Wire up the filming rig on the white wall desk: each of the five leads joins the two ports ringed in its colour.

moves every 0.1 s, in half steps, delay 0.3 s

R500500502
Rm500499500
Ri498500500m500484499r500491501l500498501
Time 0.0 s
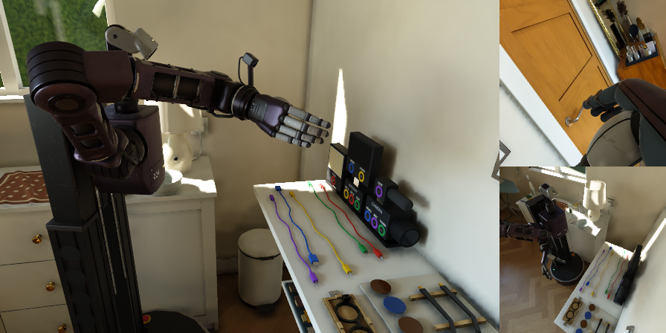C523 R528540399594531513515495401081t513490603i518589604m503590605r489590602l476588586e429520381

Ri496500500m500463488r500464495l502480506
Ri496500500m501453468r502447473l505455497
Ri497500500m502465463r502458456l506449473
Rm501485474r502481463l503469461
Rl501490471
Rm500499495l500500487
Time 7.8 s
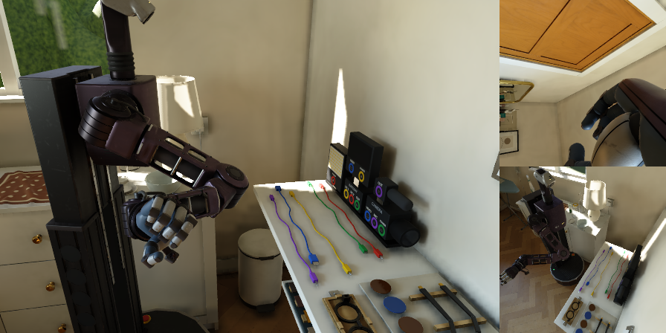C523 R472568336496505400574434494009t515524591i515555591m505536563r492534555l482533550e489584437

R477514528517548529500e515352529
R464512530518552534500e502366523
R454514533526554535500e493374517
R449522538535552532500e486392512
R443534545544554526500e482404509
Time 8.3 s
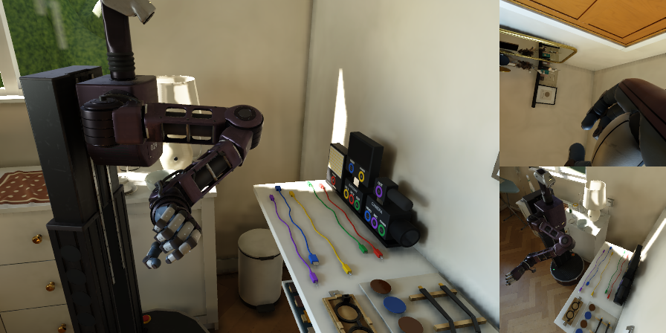C523 R469574342465516408577449462009t515524591i515555591m505536563r492534555l482533550e496557444

R437554556552556515500e482420501
R438572564557556500500e485440493
R446584566556552483500e491462484
R460590564550550468500e497482483
R476588557540546458500e502496478
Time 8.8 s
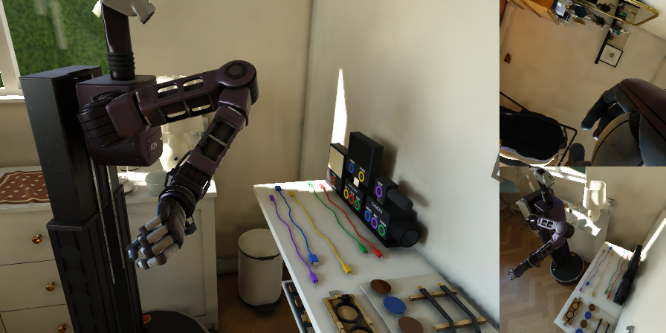C523 R455583353427530439559483421009t515524591i515555591m505536563r492534555l482533550e493532447

R489584551533544453500e504504474
R503578541525540450500e505508470
R517572533519536447500
R528564525514530446500
R536552516509526449500e504510476
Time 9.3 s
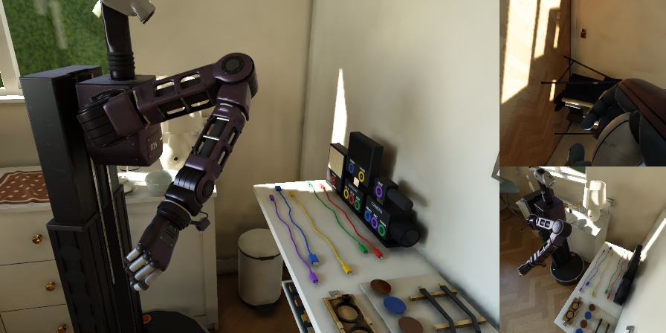C523 R449606368429569488521504402009t515524591i515555591m505536563r492534555l482533550e492528442

R541544509507522450500e502508474
R544536502502520452500e501502472
R544530493498516451500e504512478
R544520489496514455500e503510482
R541512485493510458500e503510482
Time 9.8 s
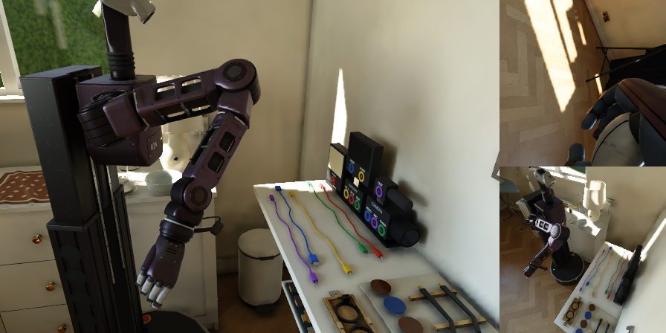C523 R458620372462592506503508400009t515524591i515555591m505536563r492534555l482533550e493531436

R540506483490510462500e502508486
R536502480490508466500e502510486
R532500479489506470500e502510488
R526496478488506474500e500510486
R522494479488504476500e502508490
